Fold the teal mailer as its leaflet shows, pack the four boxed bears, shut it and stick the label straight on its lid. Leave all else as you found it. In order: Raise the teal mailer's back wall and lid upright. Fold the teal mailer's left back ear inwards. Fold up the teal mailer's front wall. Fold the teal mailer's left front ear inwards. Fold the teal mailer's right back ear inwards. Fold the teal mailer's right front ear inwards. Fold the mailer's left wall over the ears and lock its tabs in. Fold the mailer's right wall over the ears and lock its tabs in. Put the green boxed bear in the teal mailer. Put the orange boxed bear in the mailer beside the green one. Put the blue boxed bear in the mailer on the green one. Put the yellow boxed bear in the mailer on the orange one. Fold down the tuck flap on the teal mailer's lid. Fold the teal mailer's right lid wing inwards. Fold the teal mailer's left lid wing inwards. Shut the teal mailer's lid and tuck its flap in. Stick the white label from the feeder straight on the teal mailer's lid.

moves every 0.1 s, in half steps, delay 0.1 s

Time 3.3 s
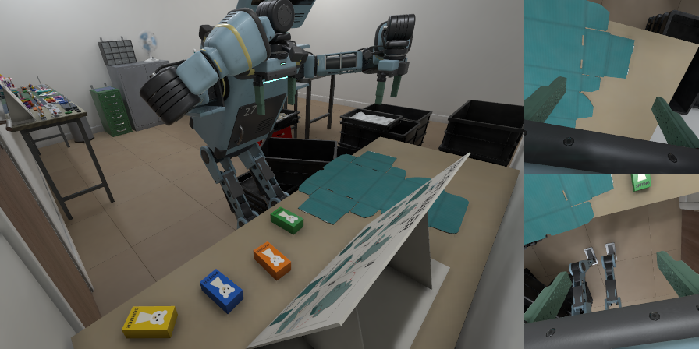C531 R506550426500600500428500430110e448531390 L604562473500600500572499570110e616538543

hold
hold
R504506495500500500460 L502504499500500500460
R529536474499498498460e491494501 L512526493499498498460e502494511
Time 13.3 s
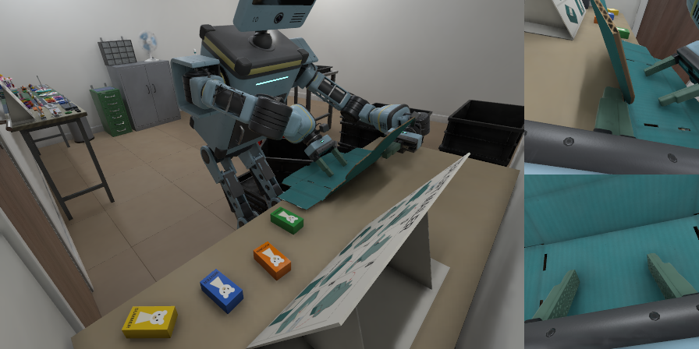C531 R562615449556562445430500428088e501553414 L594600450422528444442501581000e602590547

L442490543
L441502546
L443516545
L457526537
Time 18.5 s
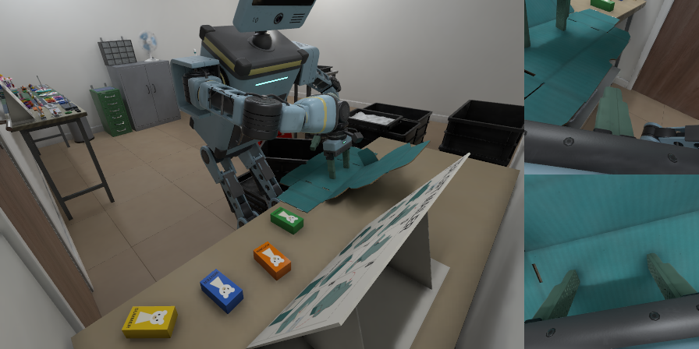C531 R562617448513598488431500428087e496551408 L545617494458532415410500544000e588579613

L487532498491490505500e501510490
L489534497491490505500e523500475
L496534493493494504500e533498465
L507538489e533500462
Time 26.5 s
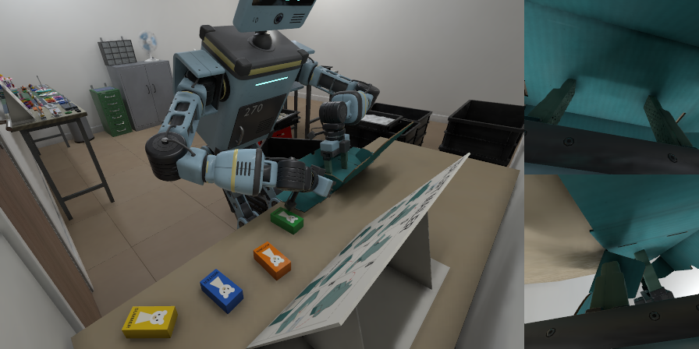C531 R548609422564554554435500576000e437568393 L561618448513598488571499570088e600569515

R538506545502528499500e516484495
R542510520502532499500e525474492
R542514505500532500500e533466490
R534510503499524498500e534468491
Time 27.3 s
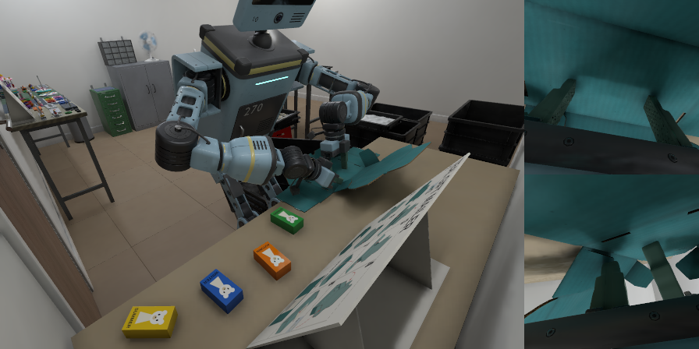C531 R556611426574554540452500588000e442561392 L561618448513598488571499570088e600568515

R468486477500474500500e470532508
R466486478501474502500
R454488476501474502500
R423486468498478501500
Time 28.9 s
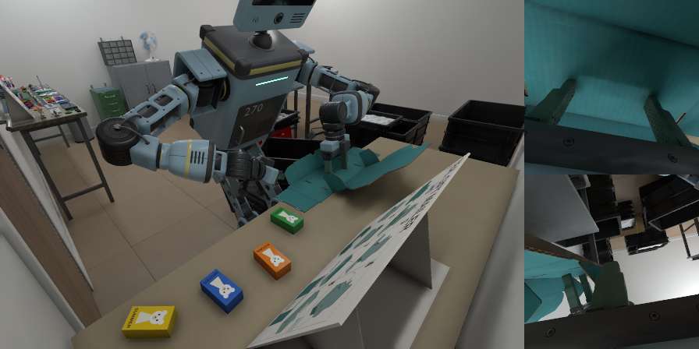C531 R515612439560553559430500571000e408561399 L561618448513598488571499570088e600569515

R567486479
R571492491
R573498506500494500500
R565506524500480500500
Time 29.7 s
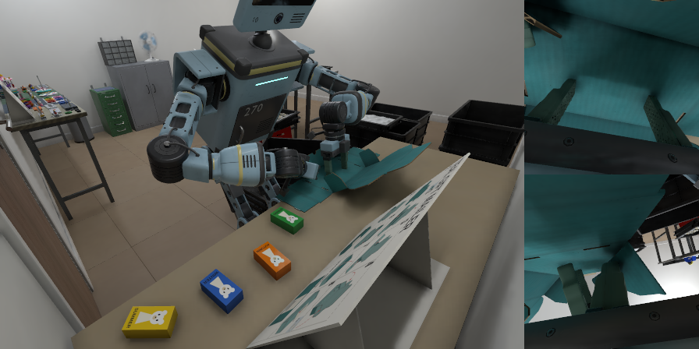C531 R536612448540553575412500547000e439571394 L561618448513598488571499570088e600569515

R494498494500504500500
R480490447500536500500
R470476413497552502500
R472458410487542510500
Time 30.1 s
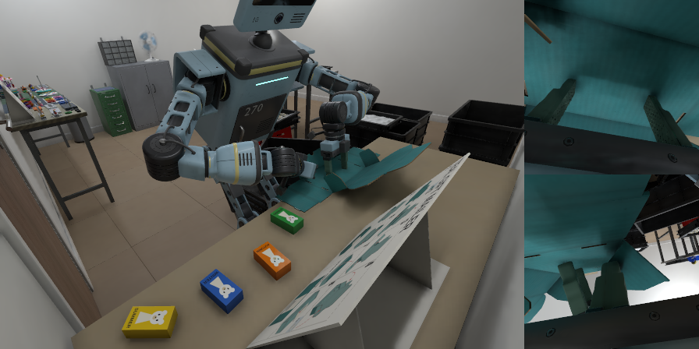C531 R532609439553555565423500564000e428566394 L561618448513598488571499570088e600569515

R494446422476522523540
R527444443465508539540
R551448456460500554540e624424474
R563464470467496566540e671426488
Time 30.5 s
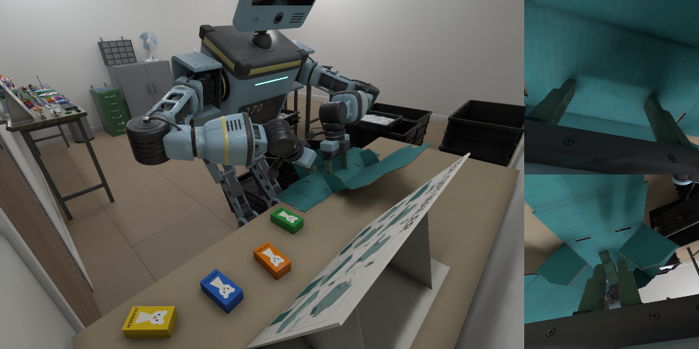C531 R536597426540581544430497571031e438551390 L561618448513598488571499570088e600568515

R562480482480494565540e672442508
R538492494491496540540
R512498497496498514540
R499500498498500501536
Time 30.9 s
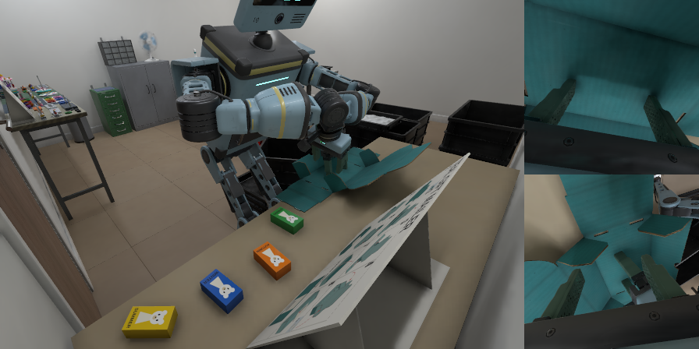C531 R544594423512592536431481570088e462543391 L561618448513598488571499570088e600569515

hold
hold
hold
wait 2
R501504497
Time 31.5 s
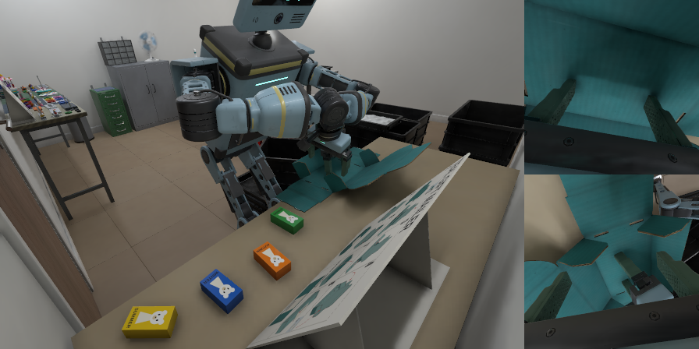C531 R544594424512593536431482570110e461543391 L561618448513598488571499570088e600569515

hold
hold
R500502500
R500516500504500502500
R500530500
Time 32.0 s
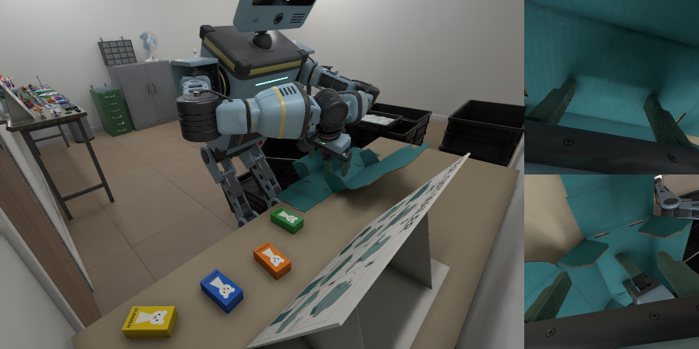C531 R544595424512592536431482570110e462544391 L561618448513598488571499570088e600569515

R493524509500500500500
R482510517496500498500
R475504524496500498500
R474506527499500498500
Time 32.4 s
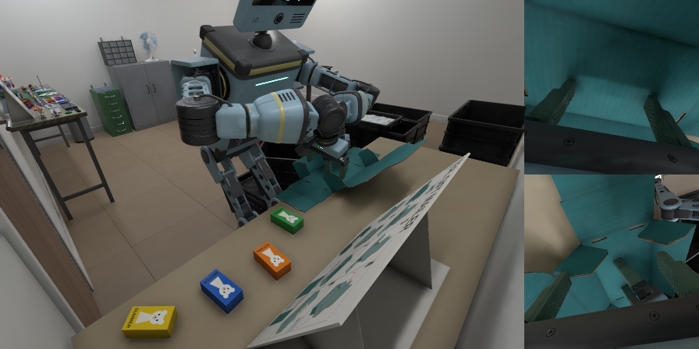C531 R542598426513593535431483571110e458545391 L561618448513598488571499570088e600569515

R472510528
R471512526
R471514526
R473516525498500501500
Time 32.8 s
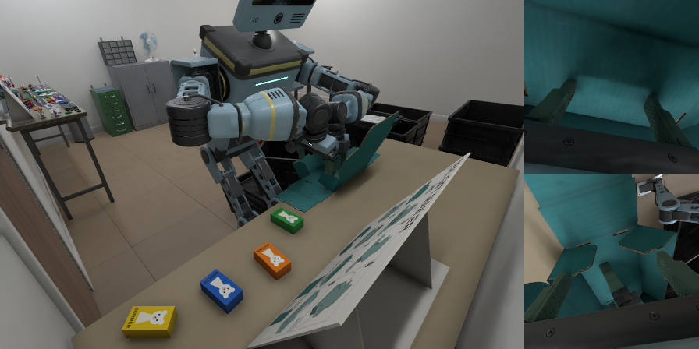C531 R536599432515593534431485571110e454545390 L561618448513598488571499570088e600569515

R481520518490500492500
R491522508484500484500e477496497
R502516496
R510508489501500502489
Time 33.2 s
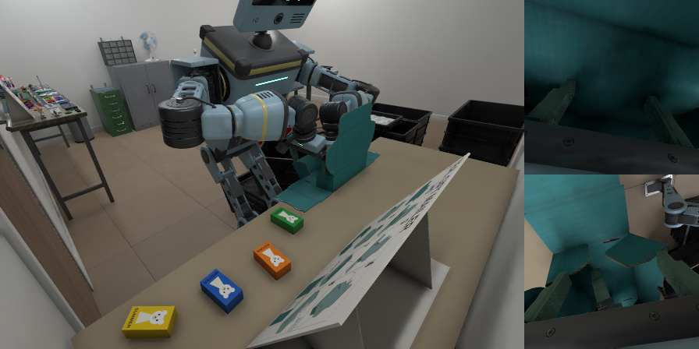C531 R533602435523594526430497572110e450545390 L561618448513598488571499570088e600569515

R516508484
R515512482502500503478 L498508501
R512516486497500499500 L501462502
R509516488494500497485 L506412510499496505500
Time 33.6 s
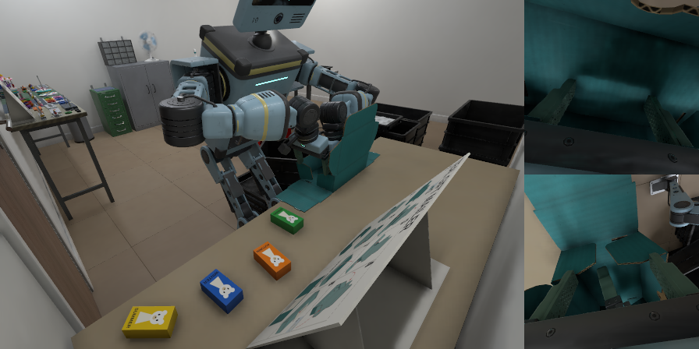C531 R536601432522594527430496572085e452545390 L561618448513598488571499570088e601567515

R505518493 L525402539493482516500
L543428570491466528500
L556456592487454538500
L560478599486448543500
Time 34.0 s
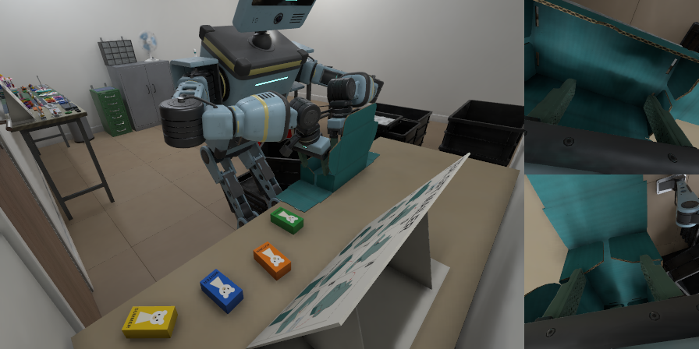C531 R537602431525594525430500572071e452545390 L569599461498598482553517583088e611564533

L558490596489444544500
L553496587490444543460
L544502574495444542460
L539506563499442542460
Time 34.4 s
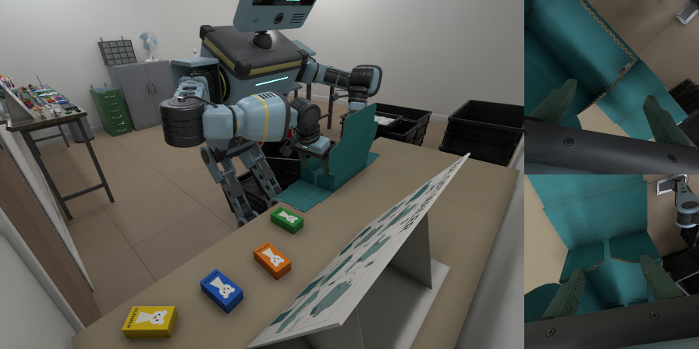C531 R537602431525594524430500572071e452545390 L580597481477592469504533594064e614566569

L534510554503442540460e482478612
L531514549504442542460
L528516544505444541465
L527518542505444541500
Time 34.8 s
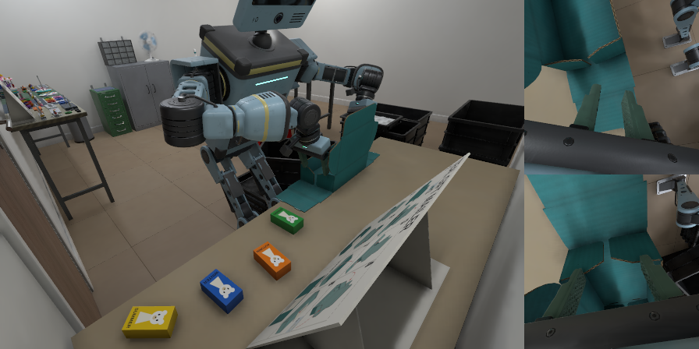C531 R537602431525594524430500572071e452545390 L586599491467585459459527587014e610561592

L530520543504444542500
L531528549503444540500
L533550560496454537500
L532566567490464531500
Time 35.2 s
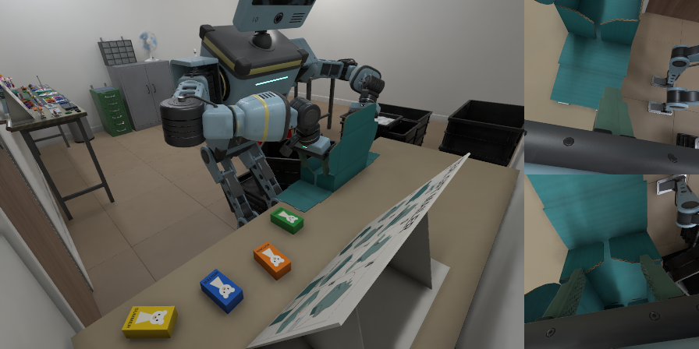C531 R537602431525594524430500572071e452545390 L593607504462573443420504559000e602550609

L524546544493478516500
L510514513498492504500
hold
hold
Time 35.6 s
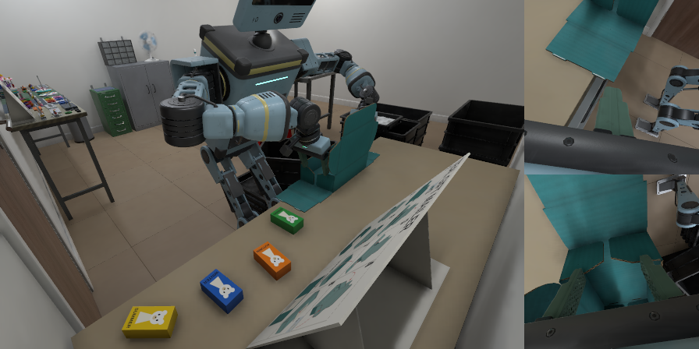C531 R537602431525594524430500572071e452545390 L596612509463568437414500551000e599545613

hold
hold
hold
L501502497
hold
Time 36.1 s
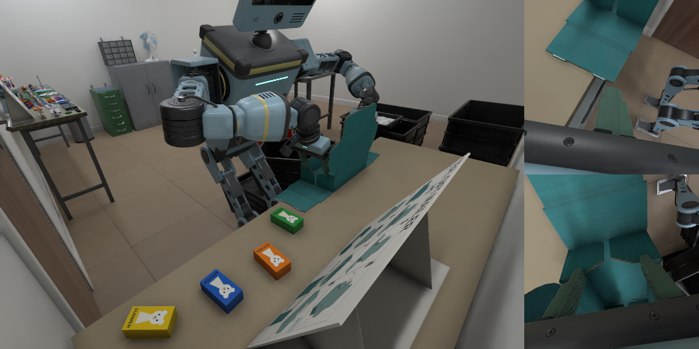C531 R537602431525594524430500572071e452545390 L596613509463568437414500551000e599546612

hold
hold
L497536495
L490566487
L482552473
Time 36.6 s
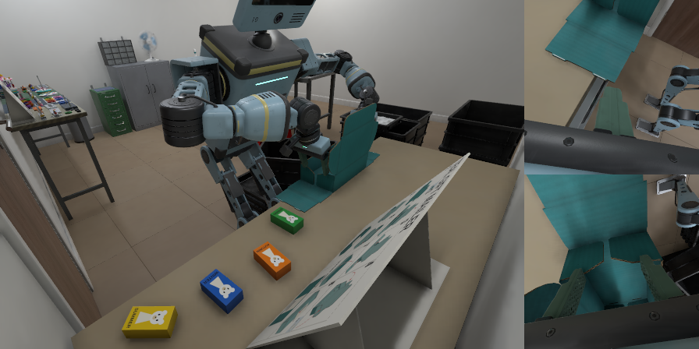C531 R537602431525594524430500572071e452545390 L595618509462568437414500551000e600551610

L476518463498500501500
L478480467491500505500
L484452477483502503500
L486444471479516475500
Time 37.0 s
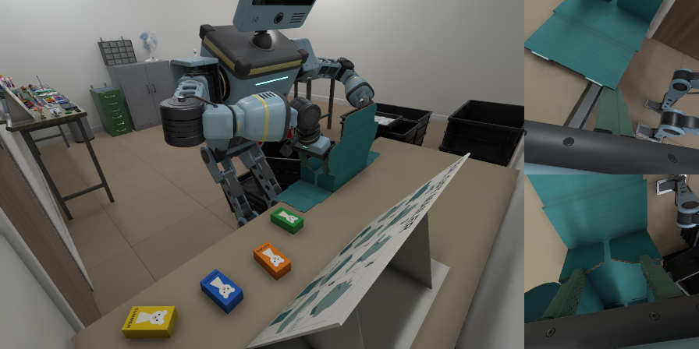C531 R537602430524594524430499572071e452545390 L591617502461563433414502552000e601554609

L488448463476528447500
L490458464479530440500
L494470466481528444500
L495474468480526447500
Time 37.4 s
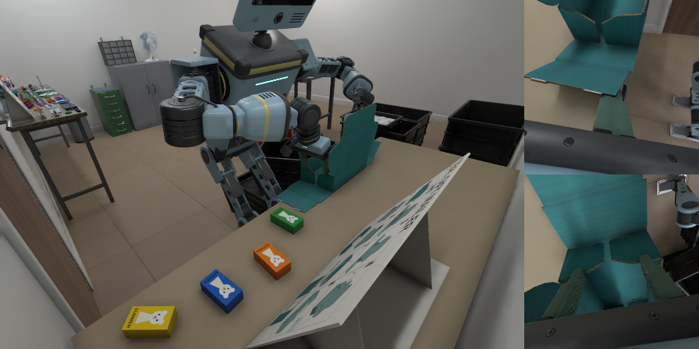C531 R537602430524594524430499572071e452545390 L589608495471566430433538564000e602554607

L495476468480526447500
L495478464479528445500e510510482
L494480457478528443500
R500512500 L495478456478528443500
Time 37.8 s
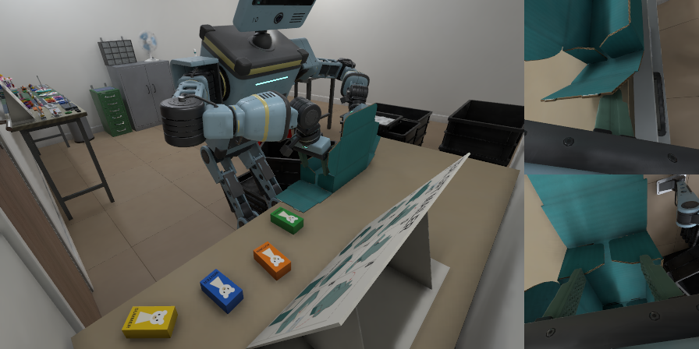C531 R537602431524594525430499572071e452545390 L588603488483564425470570565000e604556604

L497478460480528442530
L504488463481526444500
L509498464482524450500
L511502468482524453500
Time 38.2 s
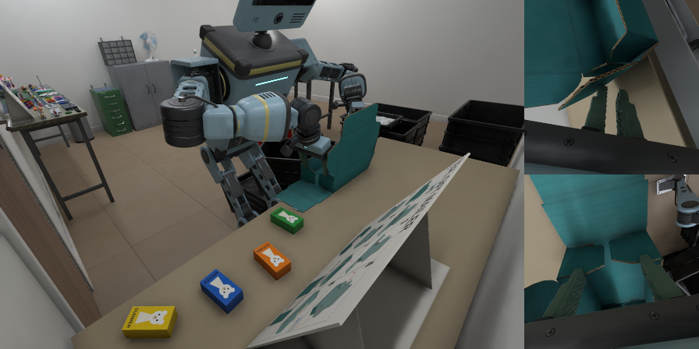C531 R537602430524594525431499572071e452545390 L587599479493557418517582555027e606562599

L510504469484522456520
L505508469490512471500
L502510471497504490522
L499514475
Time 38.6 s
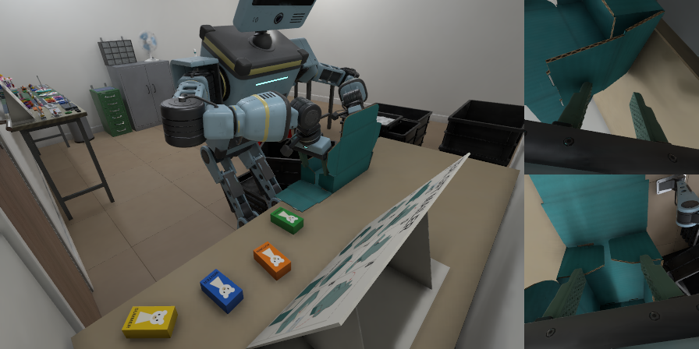C531 R537602431524594525431499572071e452545390 L589600473495550413544579543056e606567595

L496512474501500502506
L492502470
L487494466502498499500
L476496463506498494503
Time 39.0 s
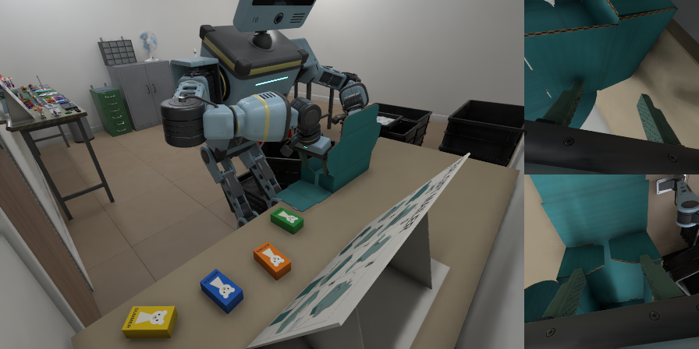C531 R537602430524594525431499572071e452545390 L587602467495550414544579543069e607573588

L467504464512500488507
L468518470518500483500
L474530476524500477494
L485534486529500471500
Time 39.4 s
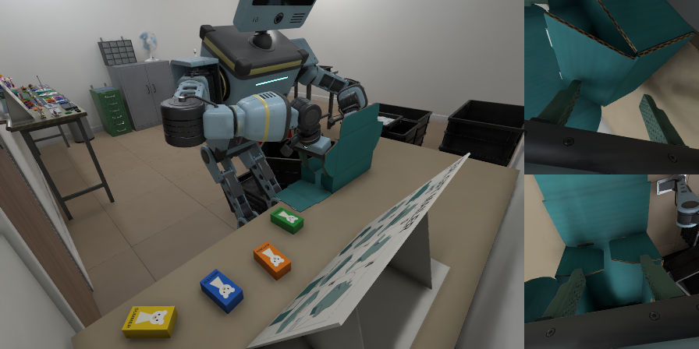C531 R537602431524594525430499572071e452545390 L581604460501559419552569551076e608580574

L491536493535500465479
L500534500538500462500
L502530503539500461490e505494418
L506526506539500463485
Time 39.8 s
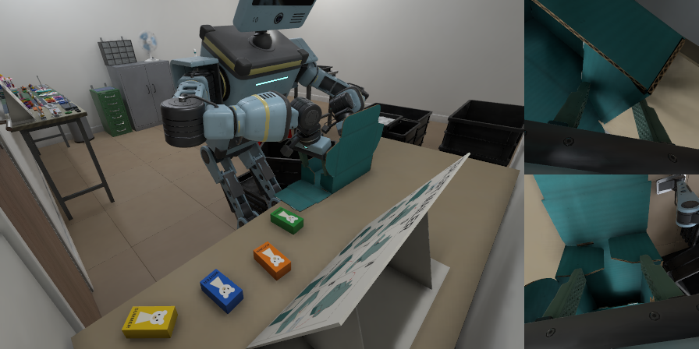C531 R537602430524594525430499572071e452545390 L580610459520575436566538565049e609581557

L509522507535500465481
L509516507529500471500
L506512506521500481490
L509510507513500490471
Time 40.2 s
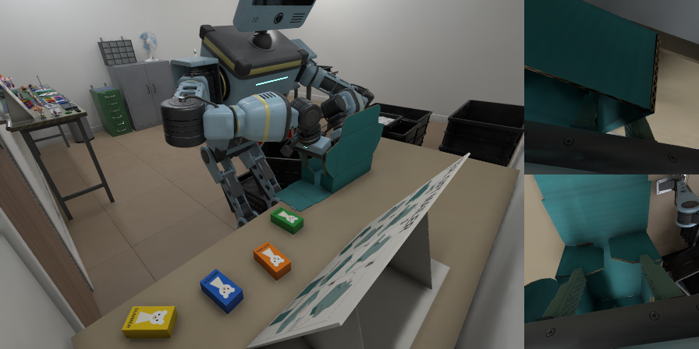C531 R537602430524594525430499572071e452545390 L582613460540580455572503569027e608579544

R498512501 L510510508
L513510511
L514512512
L513512511
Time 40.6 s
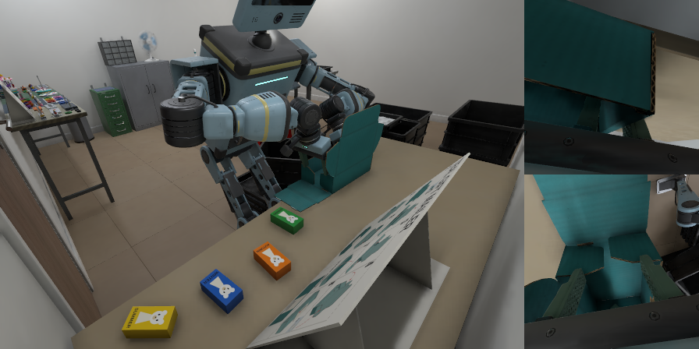C531 R537602431525594525430499572071e452545390 L582613461539580455573503569022e608579546

L513512511
hold
hold
hold
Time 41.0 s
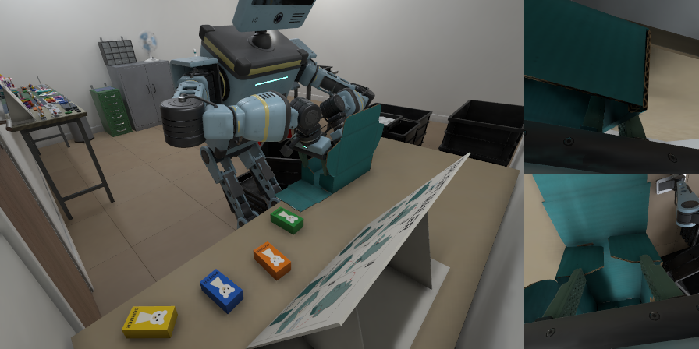C531 R537602430524594525430499572071e452545390 L583613462539580455573503568015e609578547

hold
L509514507
hold
hold
